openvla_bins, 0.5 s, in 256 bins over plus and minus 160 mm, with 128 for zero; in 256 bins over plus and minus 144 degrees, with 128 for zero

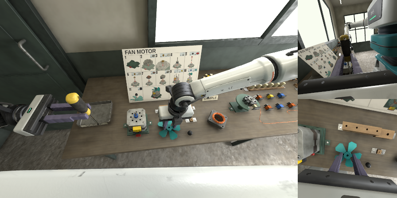R 103 137 539, 0 59 81, 99 -9 7, 40. L -218 43 363, 99 -5 10, 10 80 -59, 26. Base. Head -1 54. Camera 1351, 0 -59 -81

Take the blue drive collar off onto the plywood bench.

108 80 66 128 128 128 79 128 128 128 128 128 128 1 128 128 128 128 128
